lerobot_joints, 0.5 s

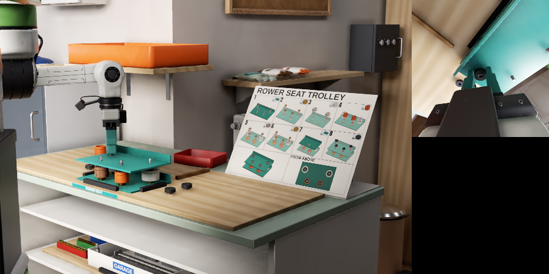R joints -25 84 89 98 -84 -92 13, 751 -200 92, 0 0 -100, -100 -7 0, 27. Torso joints 428. Base. Camera -1092 -309 449, 98 -9 -17, -9 -100 0
{"j1.pos": -25.1, "j2.pos": 83.6, "j3.pos": 88.7, "j4.pos": 98.0, "j5.pos": -84.1, "j6.pos": -92.0, "j7.pos": 13.0, "grip.pos": 28, "t1.pos": 427.7, "forward.pos": 0.0, "left.pos": 0.0, "turn_left.pos": 0.0}

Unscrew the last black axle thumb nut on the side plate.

{"j1.pos": -25.0, "j2.pos": 81.1, "j3.pos": 86.3, "j4.pos": 98.2, "j5.pos": -81.6, "j6.pos": -95.1, "j7.pos": -52.4, "grip.pos": 16, "t1.pos": 427.9, "forward.pos": 0.0, "left.pos": 0.0, "turn_left.pos": 0.0}
